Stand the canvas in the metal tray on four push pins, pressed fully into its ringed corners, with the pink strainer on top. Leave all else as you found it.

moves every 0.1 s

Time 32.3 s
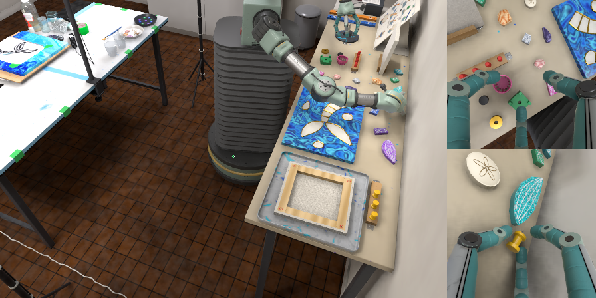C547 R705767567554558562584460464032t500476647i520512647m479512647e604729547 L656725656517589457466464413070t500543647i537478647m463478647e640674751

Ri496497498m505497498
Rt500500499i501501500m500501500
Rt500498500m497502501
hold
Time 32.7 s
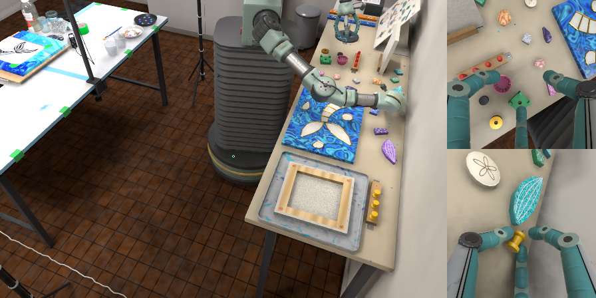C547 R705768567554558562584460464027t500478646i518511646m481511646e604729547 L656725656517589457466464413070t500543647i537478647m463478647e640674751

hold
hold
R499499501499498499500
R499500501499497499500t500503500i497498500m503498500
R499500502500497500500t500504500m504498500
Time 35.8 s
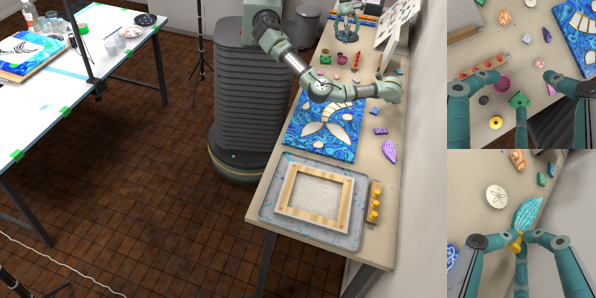C547 R697757572546565560588457479009t500486645i509506644m489506646e599724540 L656725656517589457466464413070t500543647i537478647m463478647e640674752

R489492514484488502500i488493493
R489493513483488502500
R489494513482487502500
R489494513482487502500
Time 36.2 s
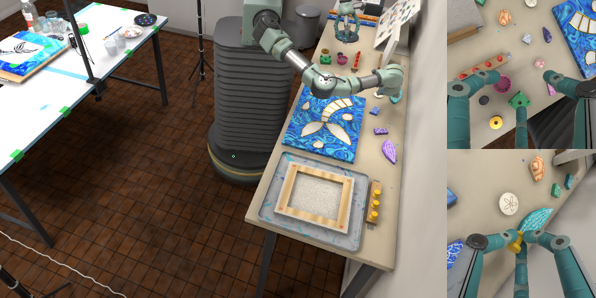C547 R693756576537577552590457501009t500486645i509505644m488506646e601718540 L656725656517589457466464413070t500543647i537478647m463478647e640674752

R489494514482487502500
R489494515482487502500
R489494515482487502500
R489494514482487503500t500514493i489494494m516485488
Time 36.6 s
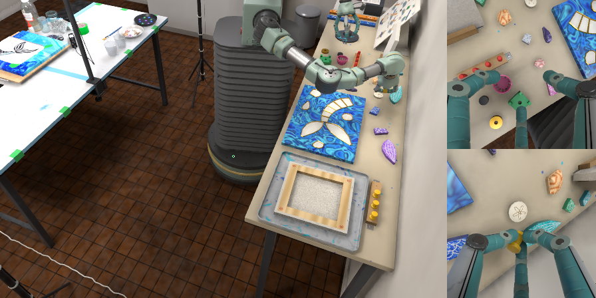C547 R690754580528588539589461524009t500486645i509505644m488506646e604712541 L656725656517589457466464413070t500543647i537478647m463478647e640674751

R490495514482487503500
R490495514482487502500
R489495514482486502500
R489494514482487502500
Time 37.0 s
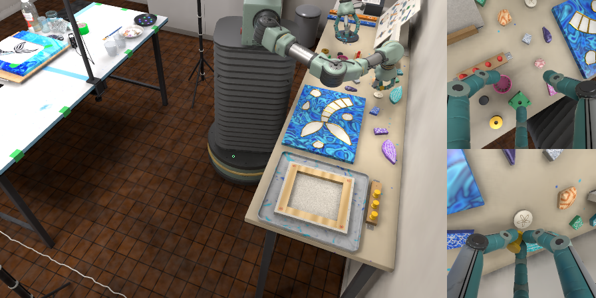C547 R686753584520595523584471545009t500486646i508505645m488506646e609706543 L656725656517589457466464413070t500543647i537478647m463478647e640674751

R489495514482487502500
R489495514482487502500
R489495515482487502500
R489495514482487502500t499514492i490494494
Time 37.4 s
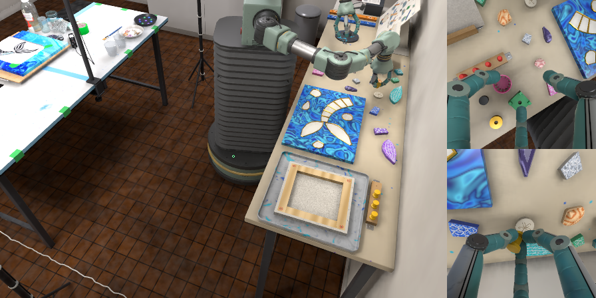C547 R683752589516599505577484562009t500486646i508505645m488506646e613700547 L656725656517589457466464413070t500543647i537478647m463478647e640674751

R489495514482487502500
R488495514482487502500
R488495514482487502500
R488496514482487503500t499514492i491494494m516485487
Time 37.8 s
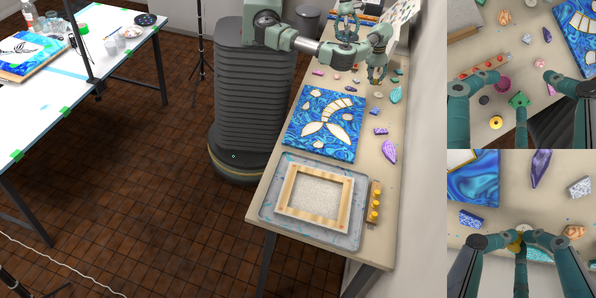C547 R679751593515598487566500575009t500486645i508505645m488506646e617693552 L656725656517589457466464413070t500543647i537478647m463478647e640674751

R489496514482487503500
R489496514483488502500
R492496509488491501500
Rt499514493i492494495
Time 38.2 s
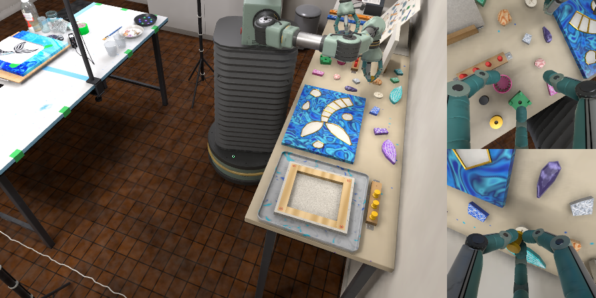C547 R676750596515595471555516582009t500486645i508505645m488506646e622688559 L656725656517588457466464413070t500543647i537478647m463478647e640674751

hold
hold
Rt499515492
hold
B500498500
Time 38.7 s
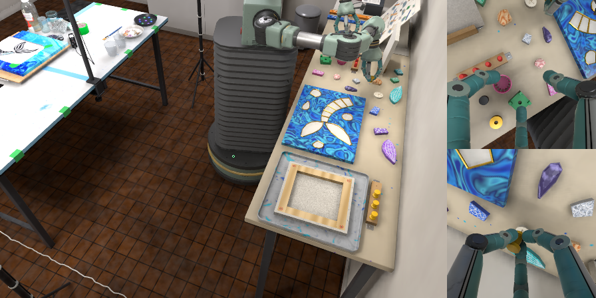C547 R676750596515594471555517582009t500486645i509505645m488506646e622687559 L656725656517588457466464413070t500543647i537478647m463478647e640674751

B498494500
B496487500
Rt499515492i493495496m517485487 B495479499
B493472499
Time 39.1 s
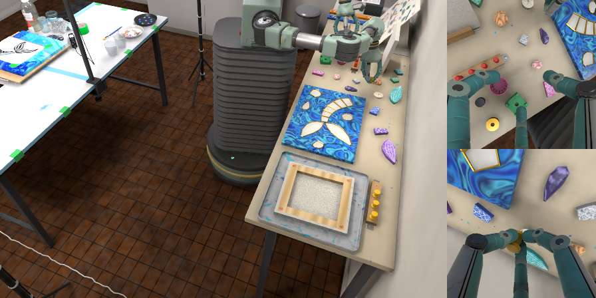C547 R674750592515594470555517582009t500486645i509505645m488506646e620687554 L654725652517588456466463413070t500543647i537478647m463478647e638674746

B491465498
B489459498
Rt499511495i499498499m512488491 B488454499
Rt499511495 B487449499
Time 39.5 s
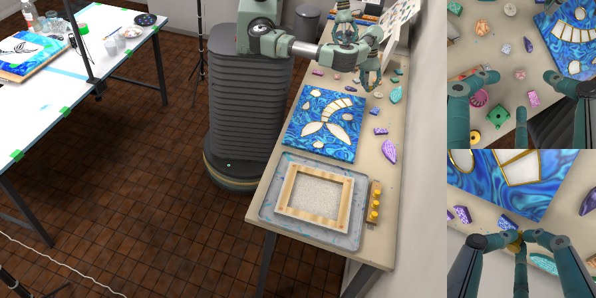C547 R667750574515594471555517582009t500485645i509505645m488506646e613687537 L648725634517588456465464414070t500543647i537478647m463478647e632674729

Rt499512494 B485444498
Rt499512494i497498499 B484440497
B483436497
B483433498
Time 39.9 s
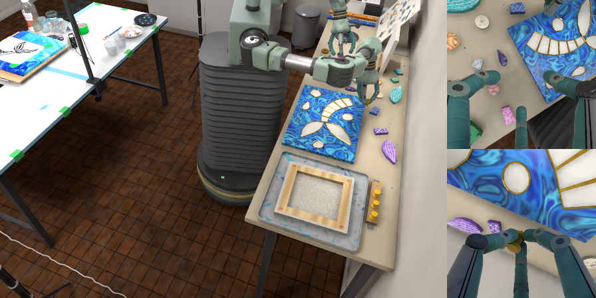C547 R659750552515594471556517581010t500485646i510505645m488506646e603687512 L640725612516588456465464414070t500543647i537478647m463478647e623674704

B482431498
B482430497
B481430497
B481430498
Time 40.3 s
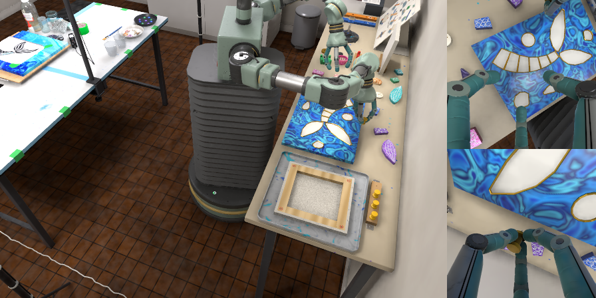C547 R645750518515594471556516581010t500485646i510505646m488506646e591687483 L627725578516588456464464414070t500543647i537478647m463478647e612674675

B482431498
B483433498
B483435497
B484438497
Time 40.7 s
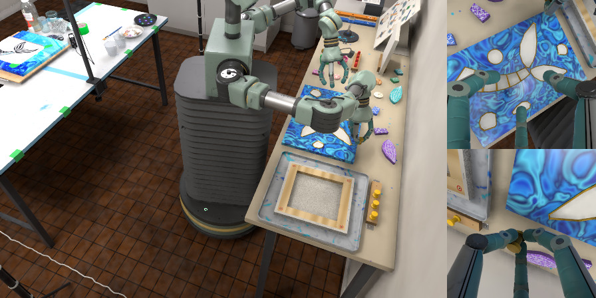C547 R633750489514594471557516581010t500485646i510505646m488506646e578687454 L615725550516589456463464414070t500543647i537478647m463478647e601674646

B485443498
B486447499
B487452498
B489458498
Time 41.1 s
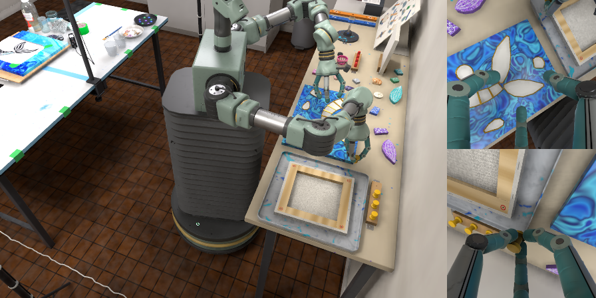C547 R624750466514595471557516580010t500485646i510505646m488506646e569687432 L606725527516589456463464414070t500543647i537478647m463478647e592674623

B491464499
B492470499
B494477499
B496484499
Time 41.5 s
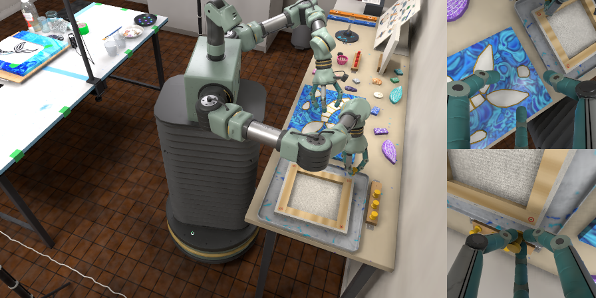C547 R618750453514595471558516580010t500485646i510505646m488506646e563687419 L600725513515589456463464414070t500543647i537478647m463478647e587674610

B498491500
hold
hold
hold
